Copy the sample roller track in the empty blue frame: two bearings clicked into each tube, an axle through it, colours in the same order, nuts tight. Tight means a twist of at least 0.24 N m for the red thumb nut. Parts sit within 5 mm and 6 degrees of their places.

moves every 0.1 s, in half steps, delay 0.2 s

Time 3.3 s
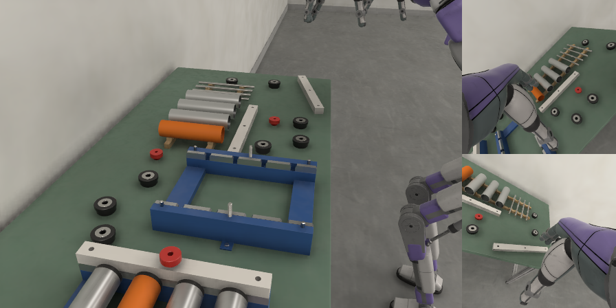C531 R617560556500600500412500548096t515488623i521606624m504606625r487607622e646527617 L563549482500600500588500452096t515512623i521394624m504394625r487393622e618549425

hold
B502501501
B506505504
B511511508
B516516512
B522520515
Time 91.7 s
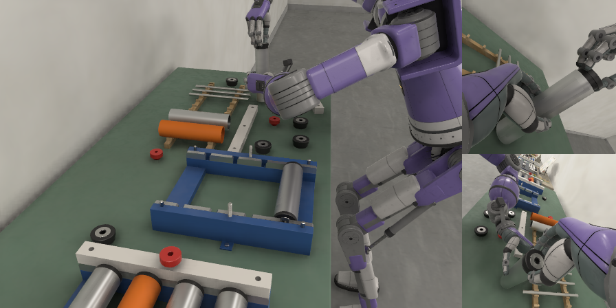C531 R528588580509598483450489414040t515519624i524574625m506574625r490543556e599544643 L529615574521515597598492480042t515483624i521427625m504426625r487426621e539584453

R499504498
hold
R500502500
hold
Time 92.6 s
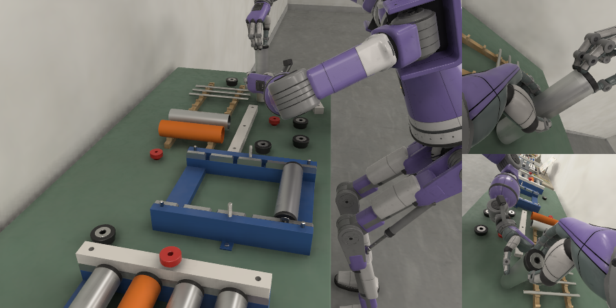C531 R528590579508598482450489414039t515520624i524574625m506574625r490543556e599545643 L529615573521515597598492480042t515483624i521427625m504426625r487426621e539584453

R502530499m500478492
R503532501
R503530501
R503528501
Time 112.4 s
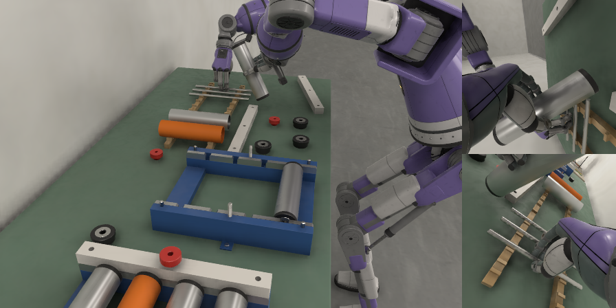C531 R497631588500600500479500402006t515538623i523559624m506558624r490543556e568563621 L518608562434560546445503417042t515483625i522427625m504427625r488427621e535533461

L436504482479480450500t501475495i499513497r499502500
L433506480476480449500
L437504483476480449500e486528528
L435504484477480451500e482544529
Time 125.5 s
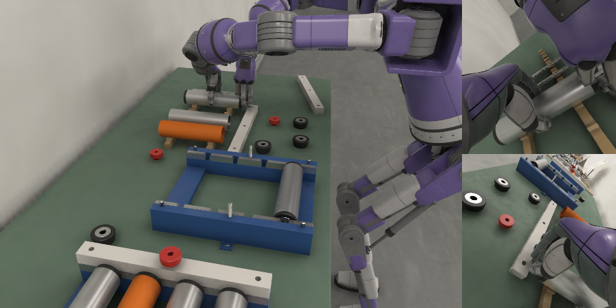C531 R516627544500600500483500402010t516532625i524557625m506557625r490543556e565553618 L488627551501600500479500402042t515483624i521427625m504427625r488426621e530557480

Rt500499500r500499505
Rr500499506
Rt500501500r500499505
R508500499r500499504
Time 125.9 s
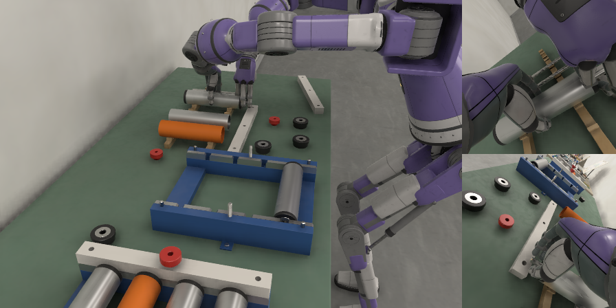C531 R516627544500600500483500402019t515529624i524563625m506563625r490542561e565553618 L488627551501600500479500402042t515483624i521427625m504427625r488426621e530557480

R518500497
R526500495
R529500496m501500500
R527498502
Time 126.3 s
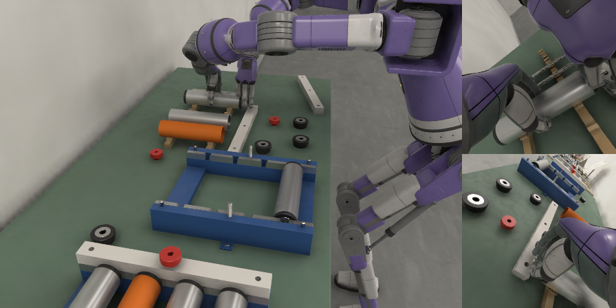C531 R519627544500600500483500401019t515530624i524564625m506563625r490540566e566552619 L488627551501600500479500402042t515483624i521427625m504427625r488426621e530557480

R525498509
R518500516
R507500521
R496498517
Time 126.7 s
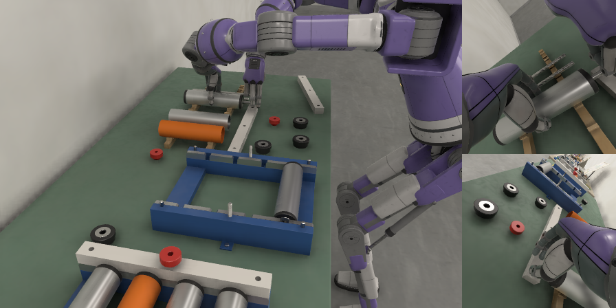C531 R524627544500600500483500402019t515530624i524564626m507563625r490540566e568550621 L488627551501600500479500402042t515483624i521427625m504427625r488426621e530557480

R489500509
R484500504
R484500503
R484500503
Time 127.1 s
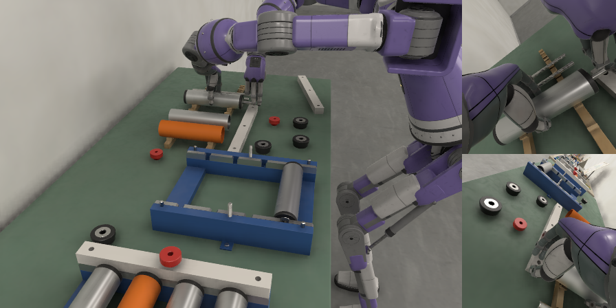C531 R523627548500600500483500401019t515530624i524564626m507563625r490540566e570551623 L488627551501600500479500402042t515483624i521427625m504427625r488426621e530557480

R486500502m499500500
R488500503
R492500501
R494500500
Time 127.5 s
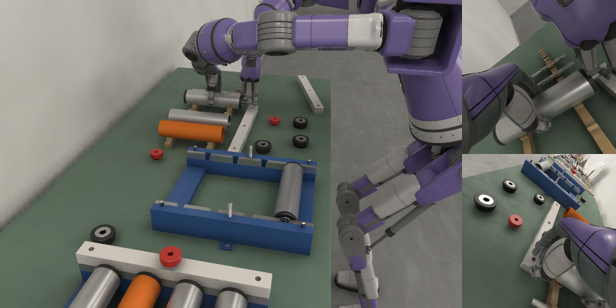C531 R520626548500600500483500401019t515530624i524564625m507563625r490540566e569552622 L488627551501600500479500402042t515483624i521427625m504427625r488426621e530557480

hold
Rm500501501
hold
hold
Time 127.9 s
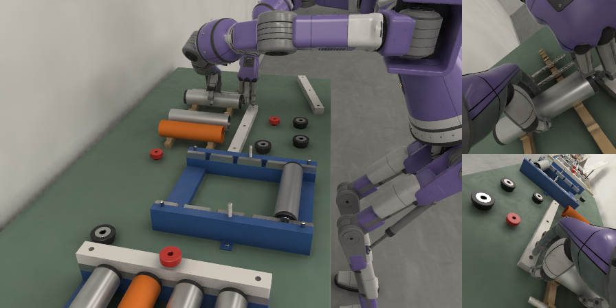C531 R519626548500600500483500402019t515530624i524564626m506564626r490540566e569553622 L488627551501600500479500402041t515483624i521427625m504427625r488426621e530557480

R504500500
R510496498m500499499
R516482497
R518464501 L500496500
R523446512502498499500 L500478500
R526434530502496499500 L501454497e496484486
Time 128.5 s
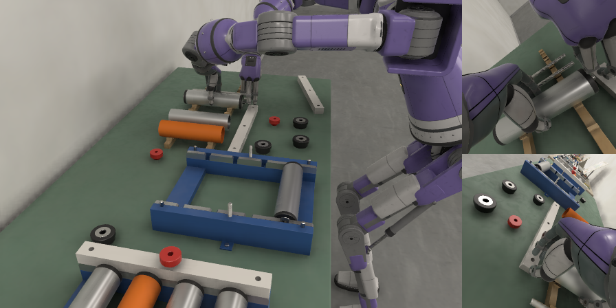C531 R522624548500600500483500402019t515530624i524564626m506563625r490540566e570550624 L488627551501600500479500402042t515483624i521427625m504427625r488426621e530557480

R521436561500494500500 L500428478500494500500t500475495m500507498e500464459
R515448587500492500500 L499420452500488500500e501450436
R511458597499490498500 L499440420500480500500e512448406
R508460601499490498500 L501466393500472500500e523458384
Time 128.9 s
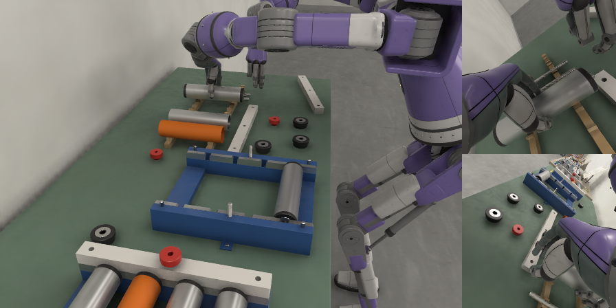C531 R526611558499600500486500401019t515530624i524564626m506563625r490540566e580545632 L488616548501600499482500402042t516483625i521427625m504427625r488426621e530550472

R509462603501490497500 L503482379499468498500e532466380
R509462603502488499500 L507484378502466499500e543470386
R508464601502490499500 L510486381500466500500e550478392
R509466598501490497500 L511488382499466498500e556482402
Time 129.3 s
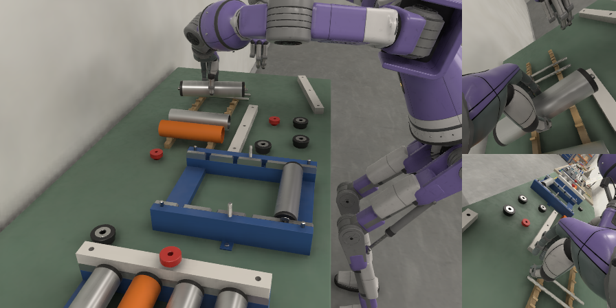C531 R528603577499600500492500400019t515530624i524564626m506563625r490540566e589544638 L489610528501600500500500400042t516483625i521427625m504427625r488426621e534544453

R507470588501490497500 L514486383499464498500e564498404
R507476578502492499500 L517488382499464498500e570508408
R506480560500494500500 L519490381500462500500e576516414
R503486544 L523492384500462500500e583526419
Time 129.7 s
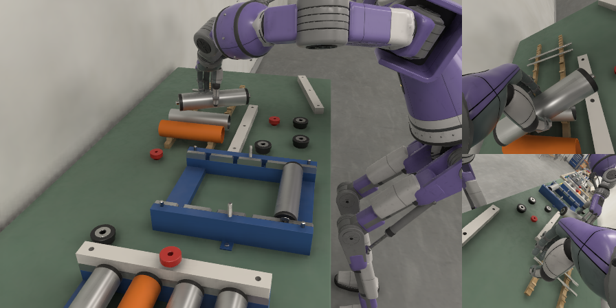C531 R530595598500600500500500400019t515530624i524564626m506563625r490540566e597545642 L491607502501600500526500404042t516483625i521427625m504427625r488426621e547541430

R502494525502498499500 L526494382499460498500t499475494e590536425
R499498509 L529492384499458498500
L533494384497458499500
L536496389498458501500
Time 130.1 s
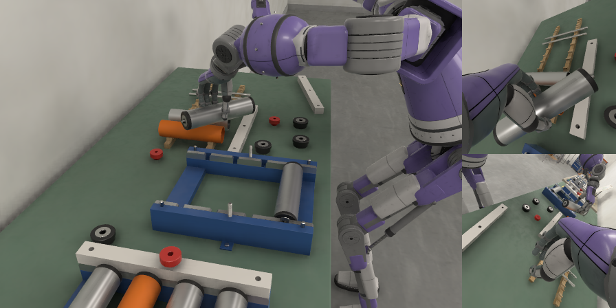C531 R531592608499600500504500400019t515530624i524564626m506563625r490540566e599544643 L497606472501600501557501418042t515483625i521427625m504426625r488426621e571549408

L540498390500456500500
L544500388499454498500
L547502391497452499500
L549506395497454499500
